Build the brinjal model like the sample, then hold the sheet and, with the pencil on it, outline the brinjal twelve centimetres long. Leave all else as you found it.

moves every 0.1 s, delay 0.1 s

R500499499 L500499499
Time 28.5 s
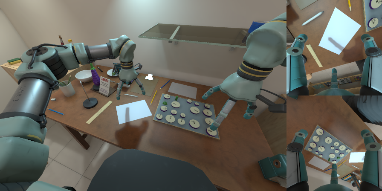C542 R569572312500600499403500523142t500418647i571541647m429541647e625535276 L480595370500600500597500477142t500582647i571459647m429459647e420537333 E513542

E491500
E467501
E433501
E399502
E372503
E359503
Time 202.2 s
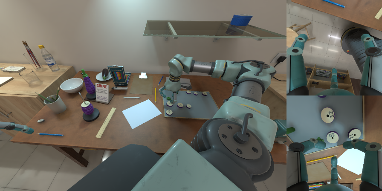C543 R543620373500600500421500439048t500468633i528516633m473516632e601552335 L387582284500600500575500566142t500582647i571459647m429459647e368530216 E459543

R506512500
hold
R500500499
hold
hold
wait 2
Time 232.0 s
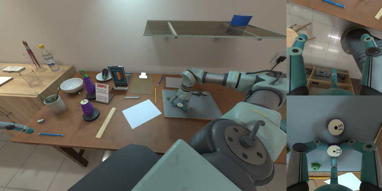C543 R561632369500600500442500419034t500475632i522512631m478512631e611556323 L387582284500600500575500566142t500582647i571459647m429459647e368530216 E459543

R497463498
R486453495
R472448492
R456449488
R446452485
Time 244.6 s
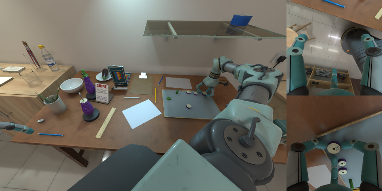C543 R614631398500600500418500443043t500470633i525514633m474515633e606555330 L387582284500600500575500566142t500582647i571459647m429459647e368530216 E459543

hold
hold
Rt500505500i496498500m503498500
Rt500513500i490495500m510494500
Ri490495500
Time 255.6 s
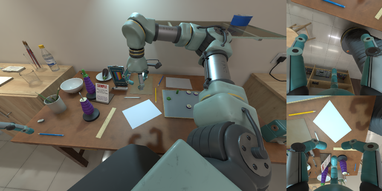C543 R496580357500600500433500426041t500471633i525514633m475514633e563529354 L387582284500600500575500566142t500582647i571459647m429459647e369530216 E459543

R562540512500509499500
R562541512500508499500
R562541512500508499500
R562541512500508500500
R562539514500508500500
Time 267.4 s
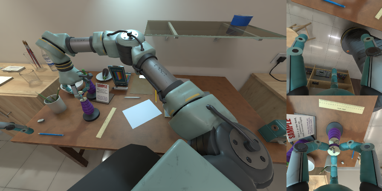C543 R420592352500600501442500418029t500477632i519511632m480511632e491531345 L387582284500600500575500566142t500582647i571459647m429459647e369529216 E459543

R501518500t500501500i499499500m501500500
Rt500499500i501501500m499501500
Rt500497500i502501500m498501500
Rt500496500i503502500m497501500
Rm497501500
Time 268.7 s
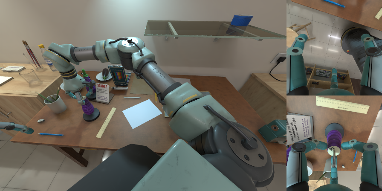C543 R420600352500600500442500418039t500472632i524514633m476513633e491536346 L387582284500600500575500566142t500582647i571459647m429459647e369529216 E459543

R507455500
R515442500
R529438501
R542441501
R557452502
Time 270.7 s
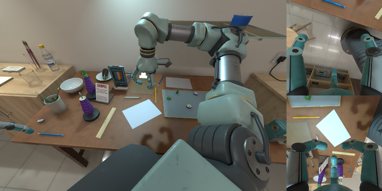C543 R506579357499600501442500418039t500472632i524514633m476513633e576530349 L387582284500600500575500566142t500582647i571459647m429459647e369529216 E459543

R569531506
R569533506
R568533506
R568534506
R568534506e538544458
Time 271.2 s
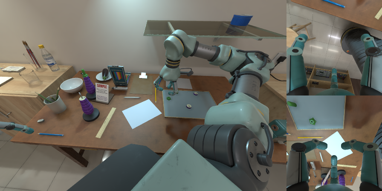C543 R534592360499600500442500418039t500472632i524514633m476513633e599548337 L387582284500600500575500566142t500582647i571459647m429459647e369529216 E459543

R567535507e532542458
R566537508
R564539510500500499500
R561543511
R555544513
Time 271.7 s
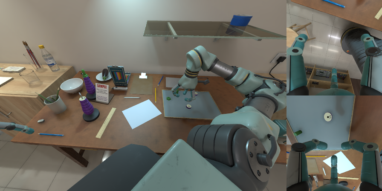C543 R560607363499600500442499418039t500472632i524514633m476513633e613564319 L387582284500600500575500566142t500582647i571459647m429459647e368530216 E459543

R540542510
R525536506
R511524502
hold
hold
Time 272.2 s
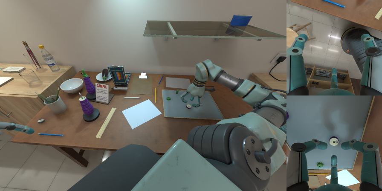C543 R575623367500600500442500418039t500472632i524514633m476513633e617570311 L387582284500600500575500566142t500582647i571459647m429459647e368530216 E459543

hold
hold
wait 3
R498498498
hold
hold
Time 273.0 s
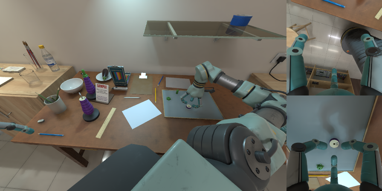C543 R575624367500600500442500418039t500472632i524514633m476513633e617570311 L387582284500600500575500566142t500582647i571459647m429459647e368530216 E459543

hold
R500498499
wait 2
R501504499
R501512500e500497502
R501518500e500494503
R501521499e500496502
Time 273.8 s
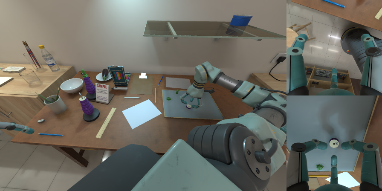C543 R575626367500600500442500418039t500472632i524514633m476513633e617570311 L387582284500600500575500566142t500582647i571459647m429459647e368530216 E459543

R500518499e499497503
R500514498e499499502
R500509499e499497503
Re499497503
hold
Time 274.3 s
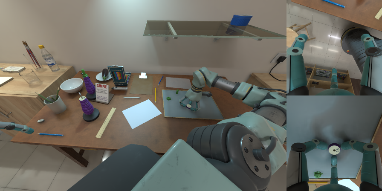C543 R575633367500600500442500418039t500472632i524514633m476513633e617569311 L387582284500600500575500566142t500582647i571459647m429459647e368530216 E459543

Rt500504500i497498500m503499500
Rt500512500i490494500m510495500
Rt500512500
Rt500501500i498499500m501499500
Rt500498498i498499497m501499497
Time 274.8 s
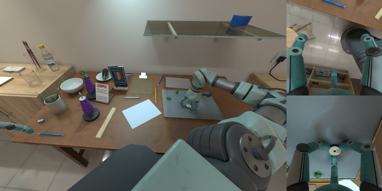C543 R575633368500600500442500418027t500480633i520511633m482511633e617568311 L387582284500600500575500566142t500582647i571459647m429459647e369530217 E459543

Rt500500497i495497496m504497496
Rt500502497i495497496m506497496
Ri495497497
Rt500502499i495498498
Rm505498498
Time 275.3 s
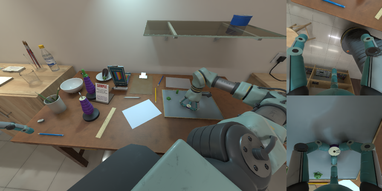C543 R575633368500600500442500418027t500478631i519511631m481510631e617568311 L387582284500600500575500566142t500582647i571459647m429459647e368529216 E459543

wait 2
R500493498
R500486498
R500474498
R497463498e499492504
R485454496e496488511
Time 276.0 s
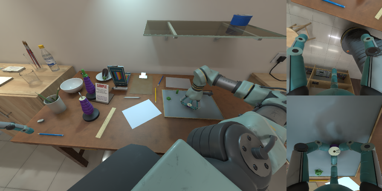C543 R575629367500600500442500418027t500478631i519511631m481510631e617567311 L387582284500600500575500566142t500582647i571459647m429459647e368529216 E459543

R470449494i495497497e492486519
R454450491e486482529
R443454489e479481537
R437458488
R435460487
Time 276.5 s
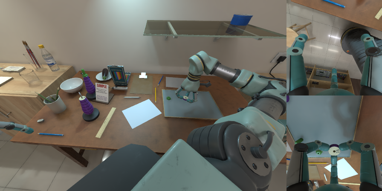C543 R561610365500600500442500418027t500478631i519510631m481510631e615562318 L387582284500600500575500566142t500582647i571459647m429459647e368529216 E459543

R435462487
R435462487
R434462487
R434462487
R433462487m505497497
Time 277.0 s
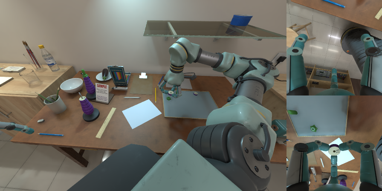C543 R535596361500600500442501418027t500478631i519510631m481510631e602551334 L387582284500600500575500566142t500582647i571459647m429459647e369530216 E459543

R433463487e444460536
R433463487e441460532
R433464487e438462528
R432465487e435464524
R431467488e432467520
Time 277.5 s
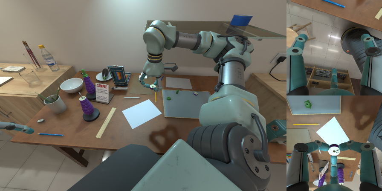C543 R509582356501600500442501418027t500478631i519510631m481510631e581535348 L387582284500600500575500566142t500582647i571459647m429459647e369529216 E459543

R430471489e430470516
R428475490
R427480490
R426484491
R425490492
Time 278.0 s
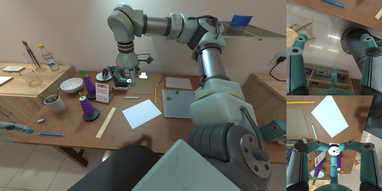C543 R481572353501600500442500418027t500478631i519510631m481510631e554523355 L387582284500600500575500566142t500582647i571459647m429459647e369529216 E459543

R425495495
R425501497
R425505498
R425508499
R425510499
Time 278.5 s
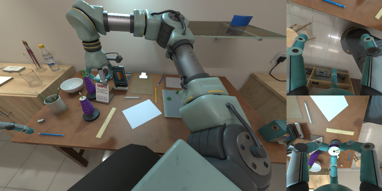C543 R452572352501600500442500418027t500478631i519510631m481510631e524520354 L387582284500600500575500566142t500582647i571459647m429459647e369529216 E459543

R427510500
R431511500
R443515500
R458520500
R475524500
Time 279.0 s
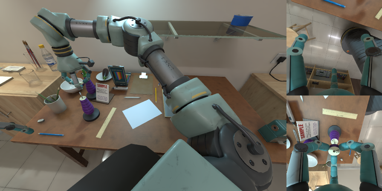C543 R425577352501600499442500418027t500478631i519510631m481510631e497522345 L387582284500600500575500566142t500582647i571459647m429459647e370529216 E459543

R488524500
R497518500
R500510500
hold
hold
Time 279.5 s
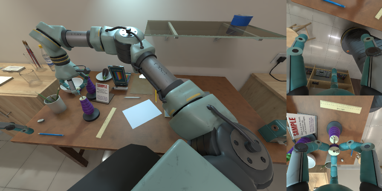C543 R419584352500600500442500418027t500478631i519510631m481510631e490528343 L387582284500600500575500566142t500582647i571459647m429459647e369529216 E459543

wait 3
R503499500
R504499500
hold
Ri495497497
hold
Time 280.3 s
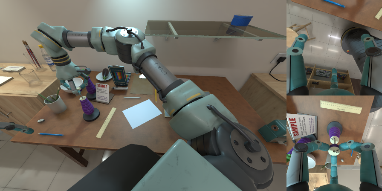C543 R420585352500600500442500418027t500478631i519510631m481510631e490528344 L387582284500600500575500566142t500582647i571459647m429459647e369529216 E459543

hold
R502502499
R502505499
R502508499
R502510499
R501516499
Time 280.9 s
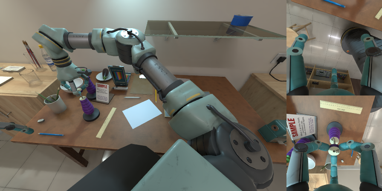C543 R420586352500600500442500418027t500478631i519510631m481510631e491529344 L387582284500600500575500566142t500582647i571459647m429459647e369529216 E459543

R501523499
R502528500
R502527500t500502500i496498498m504498498
R502519500t500501500i499499499m501499499
Rt500499500i501500500m499500500
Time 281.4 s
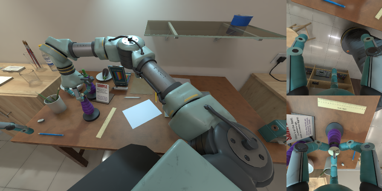C543 R420596352500600500442500418027t500478632i519510631m481510631e491535346 L387582284500600500575500566142t500582647i571459647m429459647e369529216 E459543

Rt500497500i502501500m498501500
Ri502501500m498501500
hold
Rt500499500i501501500m499501500
Ri501501501m499502501
R501499499t500499501i500501501m499502501
Ri500501501m499501501
hold
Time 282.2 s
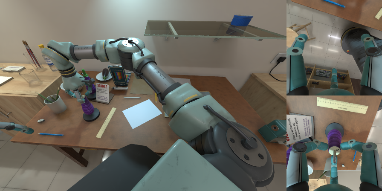C543 R420597352500600500442500418035t500474632i522512632m478513632e491536346 L387582284500600500575500566142t500582647i571459647m429459647e369529216 E459543

Ri500501500
hold
R502493499t500501500i499500500
R503483499
R507467500
R514451501
R525442502
R537441502
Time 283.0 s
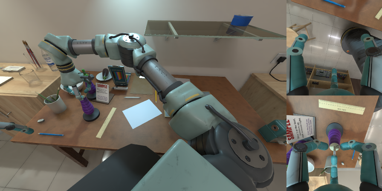C543 R421590352500600500442500418034t500475633i521513632m478513632e492531346 L387582284500600500575500566142t500582647i571459647m429459647e369529216 E459543

R550449503500501500500
R560459504
R567469505
R571477505
R574484504
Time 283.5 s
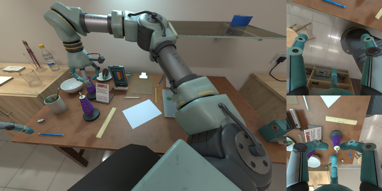C543 R439571354500600501442500419034t500475633i521513632m478513632e510519350 L387582284500600500575500566142t500582647i571459647m429459647e369529216 E459543

R575491504
R575499504499501499500
R574507505
R572516505
R570523504500502500500
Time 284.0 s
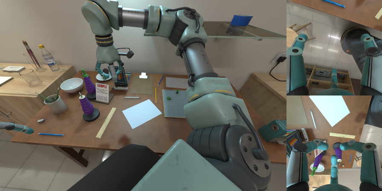C543 R468568356500600500441500419034t500475633i521513632m478513632e538519355 L387582284500600500575500566142t500582647i571459647m429459647e369529216 E459543

R568530504
R565534504500502500500
R564537504
R563538505500502499500
R563538506
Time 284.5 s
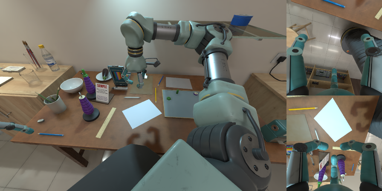C543 R494580358499600500439500421034t500475633i521513632m478513632e565529354 L387582284500600500575500566142t500582647i571459647m429459647e369529216 E459543

R563537507500502499500
R564536508
R564535509500501500500
R565535510500501500500
R565534511
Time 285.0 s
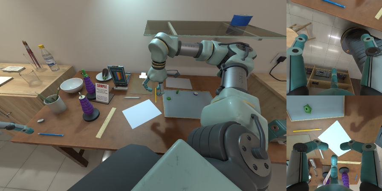C543 R519595361500600500438500422034t500475633i521513632m478513632e588542345 L387582284500600500575500566142t500582647i571459647m429459647e369529216 E459543

R565533512500502499500
R565531514
R565527517
R566523521
R566518526e522516472
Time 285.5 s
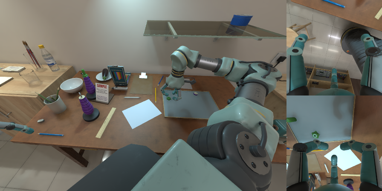C543 R544608367500600500436499423034t500475633i521513632m478513632e605554331 L387582284500600500575500566142t500582647i571459647m429459647e369529216 E459543

R566514530501501500500e516514478
R565510533e510509486
R564508535e505504493
R563506537500501499500e500500500
R562506539
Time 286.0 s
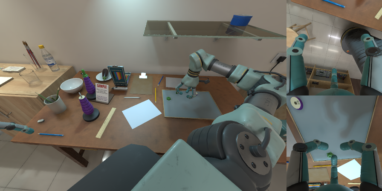C543 R570615379499600500436499424034t500475633i521513632m478513632e612559322 L387582284500600500575500566142t500582647i571459647m429459647e368530216 E459543

R559508541
R557511542501501499500
R547515536
R533519526
R518518514501501499500
